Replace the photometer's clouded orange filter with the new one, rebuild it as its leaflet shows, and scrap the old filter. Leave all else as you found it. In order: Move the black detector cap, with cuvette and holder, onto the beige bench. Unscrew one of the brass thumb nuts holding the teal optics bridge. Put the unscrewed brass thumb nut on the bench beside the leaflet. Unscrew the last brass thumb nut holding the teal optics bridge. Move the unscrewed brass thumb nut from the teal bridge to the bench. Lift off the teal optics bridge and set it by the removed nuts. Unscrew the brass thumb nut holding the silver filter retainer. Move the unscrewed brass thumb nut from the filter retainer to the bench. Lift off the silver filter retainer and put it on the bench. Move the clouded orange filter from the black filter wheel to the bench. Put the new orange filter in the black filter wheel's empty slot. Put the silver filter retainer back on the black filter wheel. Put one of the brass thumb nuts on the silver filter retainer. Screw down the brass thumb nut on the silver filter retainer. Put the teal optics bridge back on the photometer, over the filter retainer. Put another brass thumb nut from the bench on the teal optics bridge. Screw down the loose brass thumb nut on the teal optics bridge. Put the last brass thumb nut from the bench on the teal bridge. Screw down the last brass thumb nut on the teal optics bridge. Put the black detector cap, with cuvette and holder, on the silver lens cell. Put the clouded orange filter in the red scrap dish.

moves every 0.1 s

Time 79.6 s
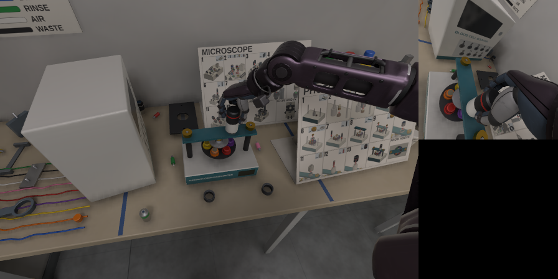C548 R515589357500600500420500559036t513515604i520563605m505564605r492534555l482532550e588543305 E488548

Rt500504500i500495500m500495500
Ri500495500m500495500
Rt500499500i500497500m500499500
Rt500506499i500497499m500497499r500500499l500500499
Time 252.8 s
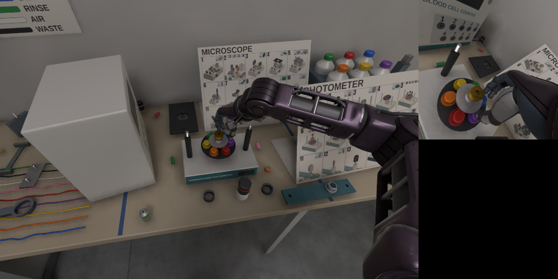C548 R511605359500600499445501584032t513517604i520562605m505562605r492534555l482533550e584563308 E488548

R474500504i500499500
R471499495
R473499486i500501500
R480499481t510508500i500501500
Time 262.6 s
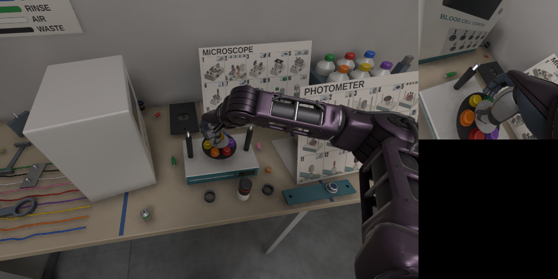C548 R502606353501600500445500583031t514518604i520562605m505562605r492534555l482533550e578565312 E488548

R529499498t499500500e522493486
R527499507t499499500
R522500514t499499500
R510500517i498495499m500495499
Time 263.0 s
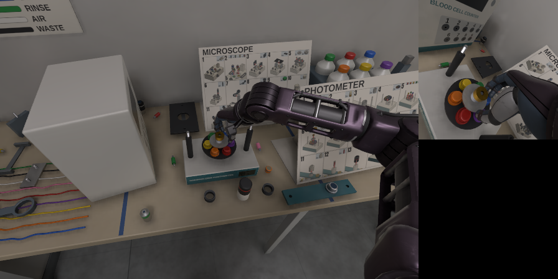C548 R512605357500600499445501584033t513517604i521564606m505563605r492534555l482533550e586563307 E488548

R496500515i498494499m500498500
R480499508i499499500
R470499500m500501500
R471499491
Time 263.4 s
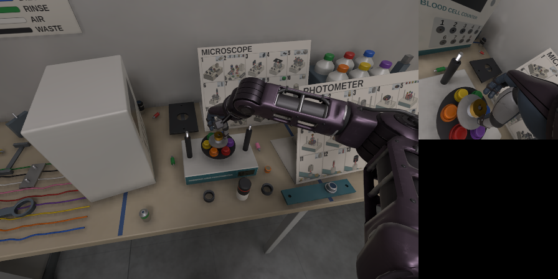C548 R504605359501600499445501584040t503509604i519562605m505562605r492534555l482533550e579564312 E488548

R475499483t507505500
R486499480t513511501
R500499483t511513500
R518500491t502504500
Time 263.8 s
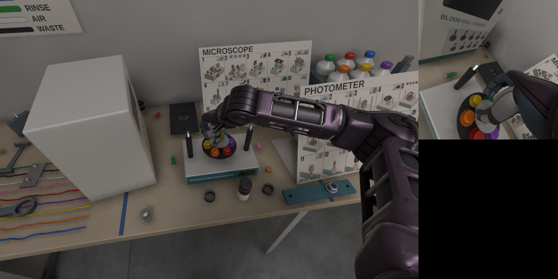C548 R501605353501600500445500583032t514517605i519562605m505562605r492534555l482533550e579565312 E488548

R527500498t499500500
R516500505t498498500e510493494
R500500509t498498500m500496500e497496503
R495499507t499499500i500499500m499495500
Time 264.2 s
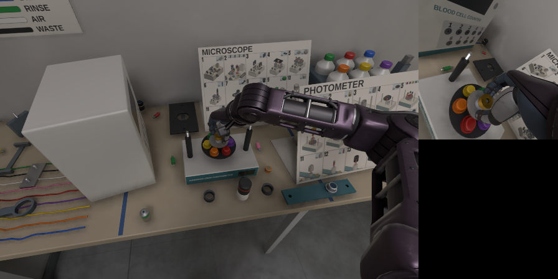C548 R507605355500600500445500583033t513517604i520562606m506563605r492534555l482533550e582563310 E488548

Rm500498500
hold
R499500499
Rt500499500i500501500m500501500
R499500499500499500500
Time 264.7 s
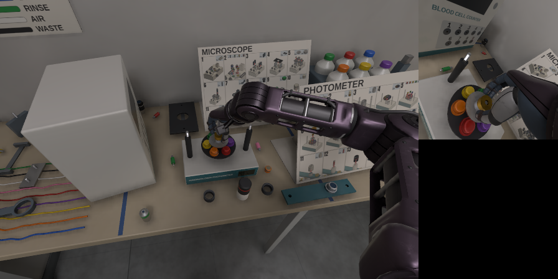C548 R506605356500600500445501583032t513517605i520562606m505561605r492534555l482533550e581563310 E488548

R499499499500496500500m500501500
R500499499500487500500
R500500499500477500500
R499500499500468500500
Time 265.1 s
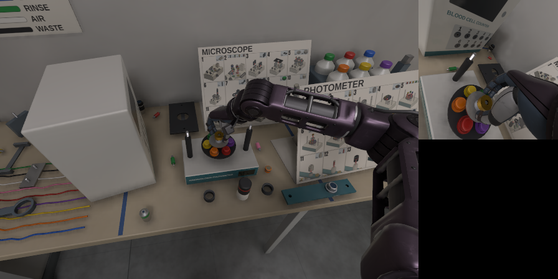C548 R506605355501600499434501575034t513516605i520563606m505562605r492534555l482533550e583562309 E488548

R499499499500463500500
R499499499501460500500
R499499499501459500500
R499499499500459500500
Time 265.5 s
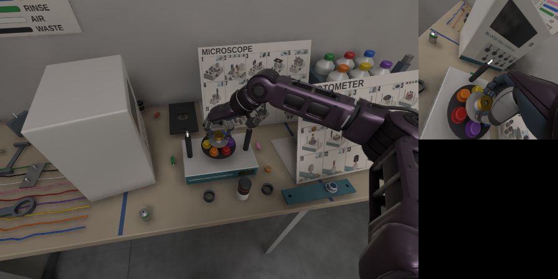C548 R506605355501600500404501529034t513516605i520563606m505562605r492534555l482533550e580563311 E488548

R499500499500462500500
R499500499500476500500
hold
R500499498500499500500
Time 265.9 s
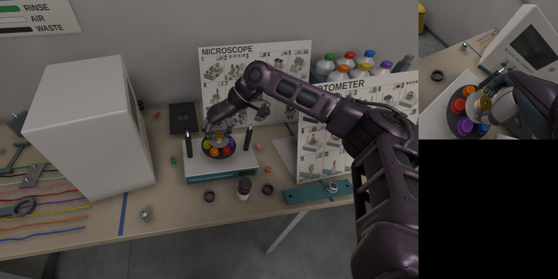C548 R506605355500600500401500485034t513516605i520563606m505562605r492534555l482533550e575564314 E488548

hold
hold
Rt500505500i500494500m500495500
R499499500
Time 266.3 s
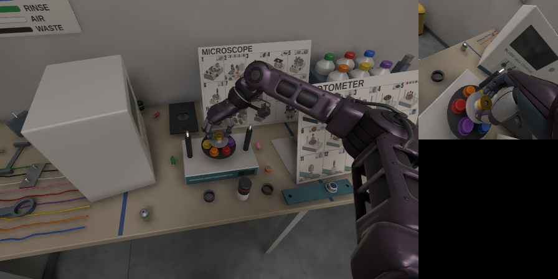C548 R506605355500600500401500485032t513517605i520562606m505561605r492534555l482533550e575564314 E488548

Rt500505500i500494500m500495500
Rt500499500i500494500m500495500
R499500499t500499500i500494500m500495500
Rt500501500i500498500m500499500
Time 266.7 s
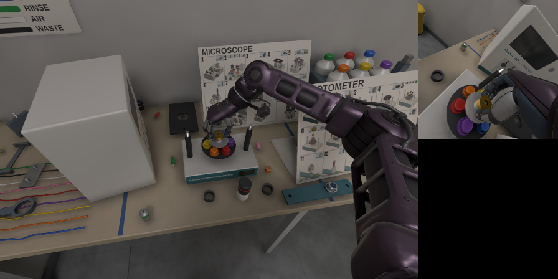C548 R506605355500600500401500485024t513518605i520554606m505555606r492534555l482533550e575564314 E488548

Rt500511498i499497499m500497499r500500499
Rt501519495i499493497m500494497r500500498l501500498
Rt502523493i499490496m499491496r500500497
hold
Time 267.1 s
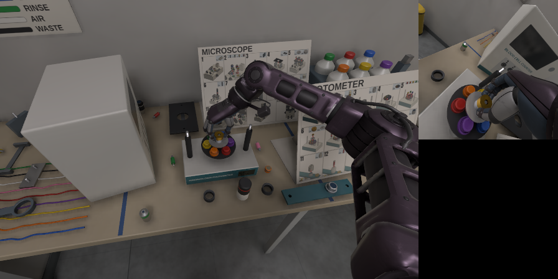C548 R506605355500600500401500485020t513521604i520554605m505555605r492534553l482533548e575564314 E488548

R499499499501502500500i498489496m500490496r500500498l501500498
R499499499501511500500t501521493r500500498
R499499499500521500500i498489497r500500498l500500498
R499499499500526500500e515492492
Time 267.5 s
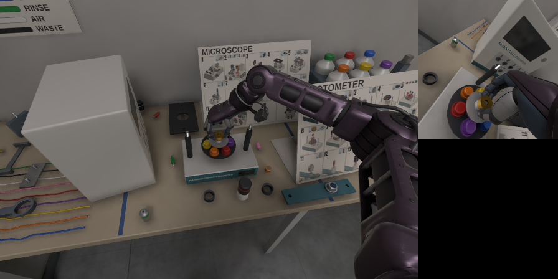C548 R506605355500600500400500501020t511521604i520553605m506555605r492533551l483533546e578564313 E488548

R499499500500527500500t505522493m499490496r500500498l500500498
R499499501500528500500
R499499501500526500500
R499499501500520500500t510522493r500501498l500501499
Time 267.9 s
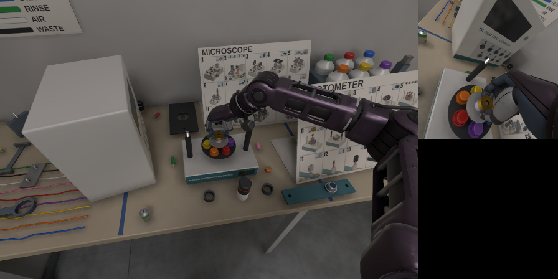C548 R506605355500600500410501543019t506522604i521552605m506555605r492533549l482533544e582562310 E488548

R499500500500494500500
Rt513522493m499489495
hold
hold
Rt511523493m499490496r500501499l500501499
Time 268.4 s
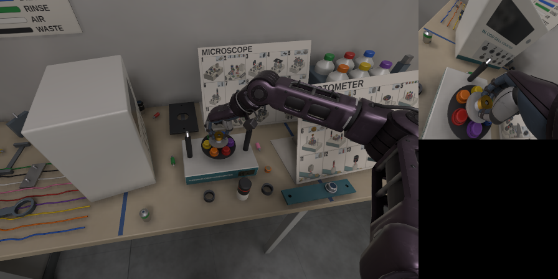C548 R506605355500600500406500535020t509521604i521552605m506555605r492534548l482534543e582562310 E488548

Rt508515496i498494498m499493498r500501500
Rt502504500i500498500m500498500r500500501l500500501
Rt500499500i500501500m500501500r500499500l500499501
Rt500497500i500503500m500503500
Rt501494500i500509500m500507500r500500501
Rt503493500i500512500m500508500r500500503l500500501
Rt503496500i499508500l501499505
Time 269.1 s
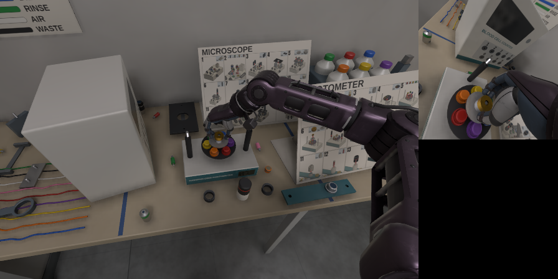C548 R506605355500600500406500535031t509516605i521559606m506560605r492534548l481534544e582562310 E488548

Rt502499500r500500505l501499504
Rt501501500i499500500l500500503
Rt501501500r500500503l500500501
Rl500500501
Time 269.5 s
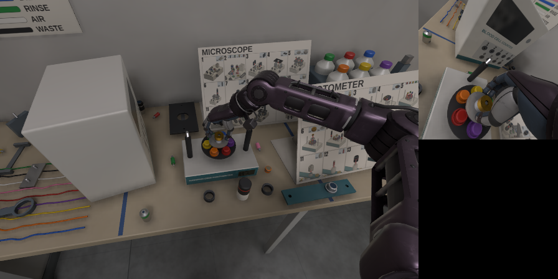C548 R506606355500600500406501535038t512514604i520564606m506564605r492534555l482533549e582562310 E488548

Rr500500502l500500501
Rl500500501
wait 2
R500488499t500492500i500508500m500508500
R503477498500501500500t500491500i500509500m500509500
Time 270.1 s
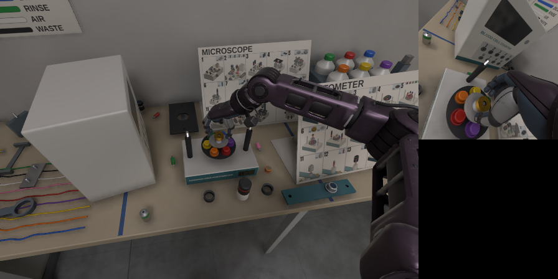C548 R506602355500600500406500535046t512510605i520569606m506569605r492534556l482533549e582561310 E488548

R511479494500504500500
R521486489500507500500
R534494485500512500500
R543500481500516500500
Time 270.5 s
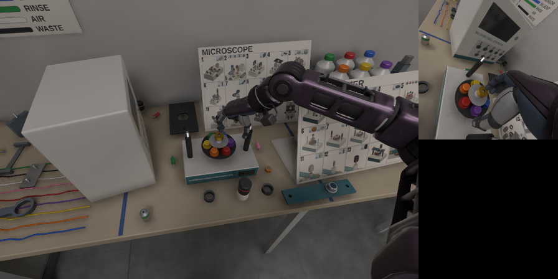C548 R518598351500600500412500548055t512505604i520573606m506573605r492534556l482533549e591558304 E488548

R547505480500519500500
R548509480500521499500
R547512480500523499500
R546513480500524500500
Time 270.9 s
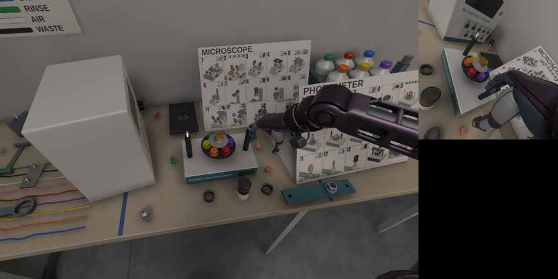C548 R536601343500600500429500571055t512505604i520573606m506573605r492534556l482533549e605556285 E488548

R546514480499523500500
R546516481499523500500
R545517481500523499500
R545518482500521499500
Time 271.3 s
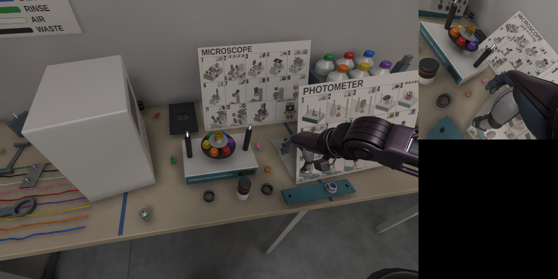C548 R559609334500600500462500592055t512505604i520573606m506573605r492534556l482533549e612551266 E488548

R544519482500518500500
R541521483500515500500e504492470
R535521485500511499500e502497477
R528519489500506499500
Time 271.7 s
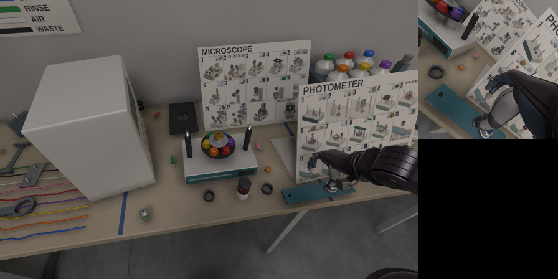C548 R576618327500600500481500598055t512505604i520573606m506573605r492534556l482533549e614547253 E488548

R519517492500503500500
R510514496
R504508499
hold
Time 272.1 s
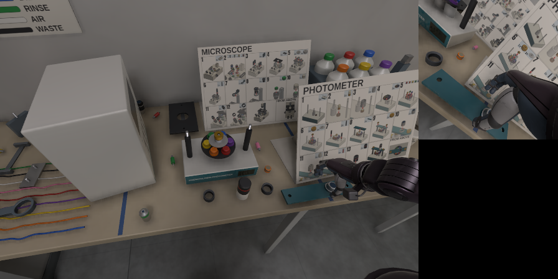C548 R581623325500600500483500598055t512505604i520573606m506573605r492534556l482533549e614546251 E488548

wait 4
R498499501
hold
hold
hold
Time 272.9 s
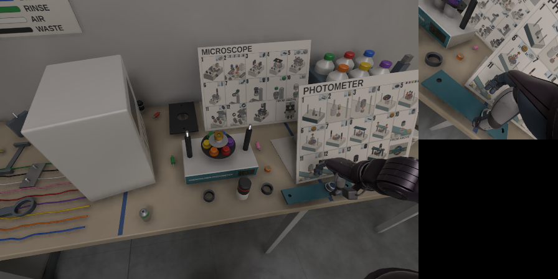C548 R580622326500600500483500598055t512505604i520573606m506573605r492534556l482533549e614546252 E488548

R500508499
R500517499
R499520500
R499519500
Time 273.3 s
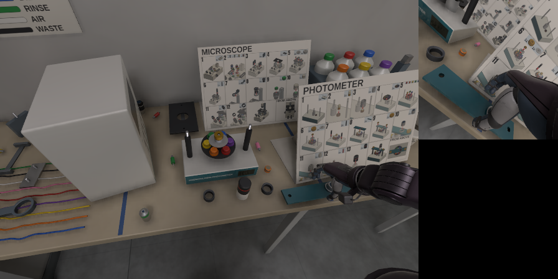C548 R581627325500600500483500598055t512505604i520573606m506573605r492534556l482533549e614548254 E488548

R499516500
R499511499
R499506500
hold
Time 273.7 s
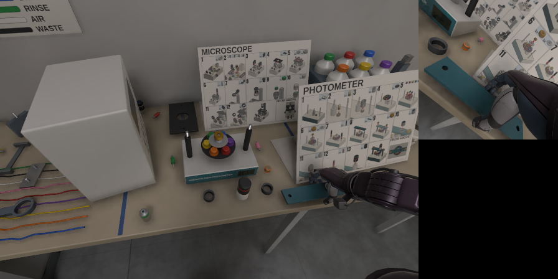C548 R581633325500600500483500598055t512505604i520573606m506573605r492534556l482533549e614550256 E488548

hold
hold
Rt500505500i500496500m500495500
hold
Rt500505500i500496500m500495500
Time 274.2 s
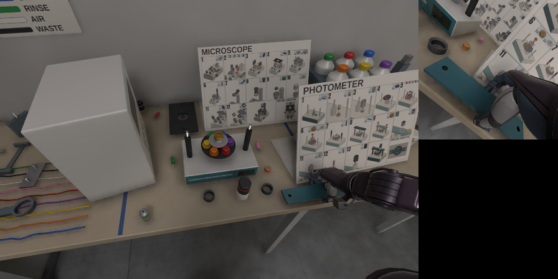C548 R581633325500600500483500598048t512509605i520570606m506569605r492534556l482533549e614550257 E488548

Rt500505500i500496500m500495500
Ri500496500m500495500
Rt500504500i500495500m500495500
Rt500499500i500495500m499500500
Rt501505499i500498499m499497499
Rt501517497i499493499m499492498r500500498l501500499
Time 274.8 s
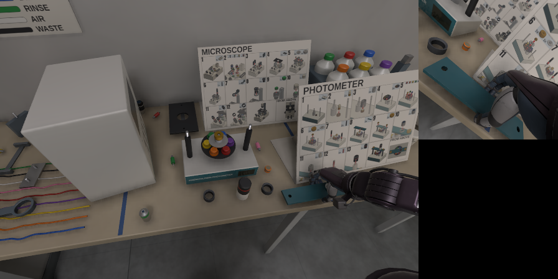C548 R581633325500600500483500598041t513512604i520565605m505565605r492534556l482533549e614550257 E488548

Rt502528493i499488498m500486496l501500498
Rt502530492i499486497m500485495r500500497
Rt503530492i499484497m500484495l500500498
Rt503530491r500500498l500500498
Rr500500498
Rr499500498l500500498
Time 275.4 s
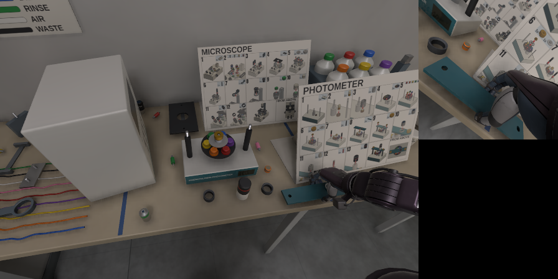C548 R581633325500600500483500598038t513514604i520564605m506564605r492534552l482533546e614550257 E488548

R499493500
R498482500r500500498l500501498
R495470501
R490458503
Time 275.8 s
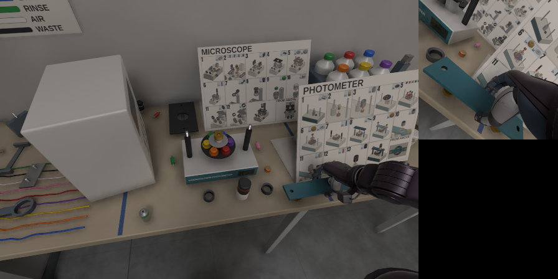C548 R579624326500600500483500598038t513514604i520564605m506564605r492534549l482534544e614547254 E488548

R483453506t502530491r500501498l500501499
R475454510499500500500
R469457513499501500500
R465461515
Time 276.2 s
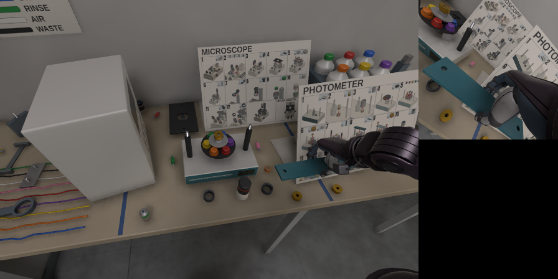C548 R569605330500600499484501599038t512514604i520564605m506565605r492535548l482535543e614546255 E488548

R461464516r499501499
R458467517
R456471517
R454474518500501500500e482510553
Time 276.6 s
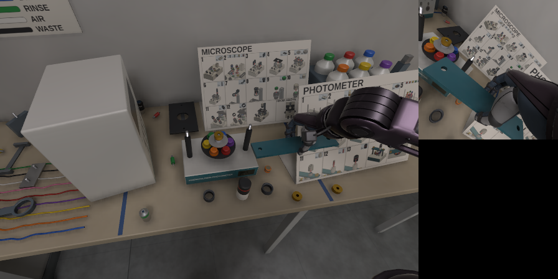C548 R553593337500600499484501599038t512514604i520564605m506565605r491535547l482535543e611551272 E488548

R453477519e477504555
R452480519e472497553
R451483519
R450486520501500500500
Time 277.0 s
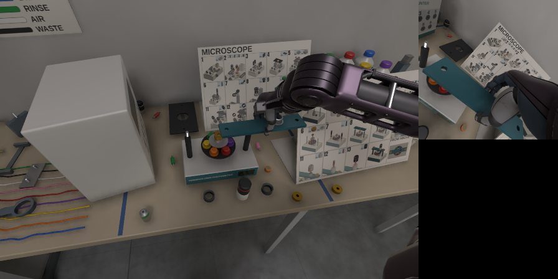C548 R530584346500600499484501599038t512514604i520564605m506565605r491535547l482535543e598551295 E488548

R450492519e463472538
R450499519e459470534
R456508517e462478527
R466517512e469486519
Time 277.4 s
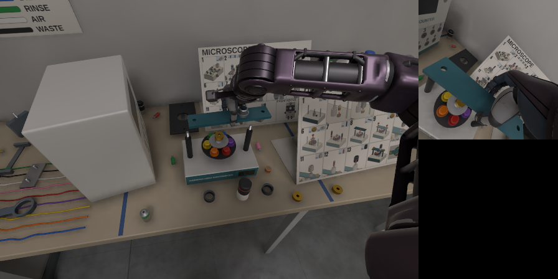C548 R513585354501600499485501599038t512514604i520564605m506565605r491535547l482535543e582540310 E488548

R479521507e480491511
R491520503e490495505
R498514500e495498502
hold
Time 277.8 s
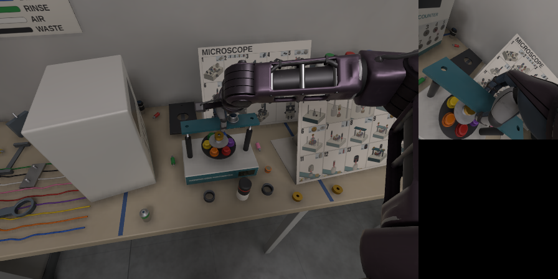C548 R507593356500600500485501599038t512514604i520564605m506565605r491535547l482535543e575537314 E488548

R499500498
R499499498
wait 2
Rt504530491r500501500
R500499498
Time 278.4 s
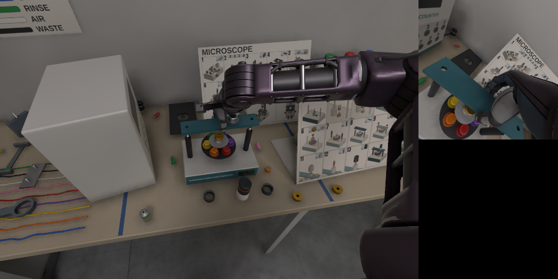C548 R507593356500600500485500599038t512514604i520564605m506565605r491536547l482535543e576537314 E488548

R500498497
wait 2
R499499499
hold
R499501499
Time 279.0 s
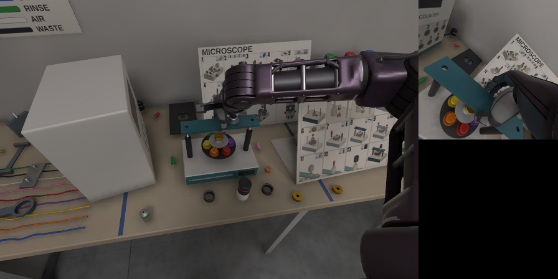C548 R507593356500600500485500599038t513514604i520564606m506564605r491536547l482535543e576537313 E488548

R498502499
R498503500
R499503499
R500504499
